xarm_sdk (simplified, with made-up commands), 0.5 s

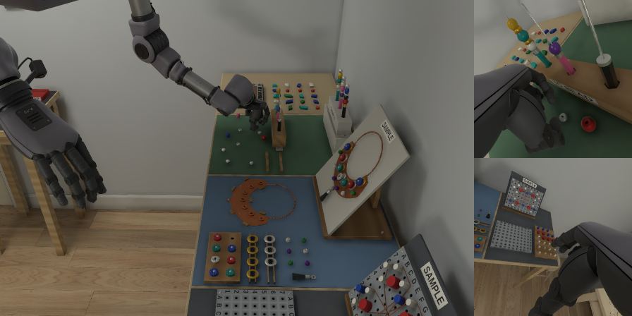R 430 -399 373, 0 0 -100, 100 0 0, 96, tips 15 -12 123, 26 105 124, 5 106 125, -16 106 122, -40 102 103. L 341 453 24, 1 3 -100, 1 -100 -3, 11, tips 16 -28 109, 22 -64 110, 5 -44 74, -11 -40 66, -27 -37 59. Base. Camera 942 -742 777, -42 72 -55, 87 49 -1
right.set_servo_cartesian([430.3, -399.3, 373.3, 180.0, 0.0, 90.0])
right.set_gripper_position(850)
right.move_thumb(15.0, -12.0, 123.1)
right.move_index(25.9, 105.4, 124.4)
right.move_middle(5.0, 106.3, 125.3)
right.move_ring(-16.1, 106.2, 121.7)
right.move_little(-39.7, 102.0, 103.2)
left.set_servo_cartesian([341.4, 452.6, 24.2, -178.0, -0.5, 0.4])
left.set_gripper_position(100)
left.move_thumb(15.7, -27.8, 108.6)
left.move_index(22.5, -64.3, 109.9)
left.move_middle(5.0, -43.7, 74.1)
left.move_ring(-11.3, -40.0, 65.7)
left.move_little(-27.0, -37.4, 59.1)
base.move(0.0, 0.0, 0.0)

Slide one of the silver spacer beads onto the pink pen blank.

left.set_servo_cartesian([341.3, 451.9, -0.7, -178.0, -0.5, 0.4])
left.set_gripper_position(96)
left.move_thumb(15.6, -27.9, 108.6)
left.move_index(22.0, -64.4, 109.8)
left.move_middle(5.0, -43.0, 73.5)
left.move_ring(-11.5, -39.9, 65.3)
left.move_little(-27.3, -37.3, 59.2)
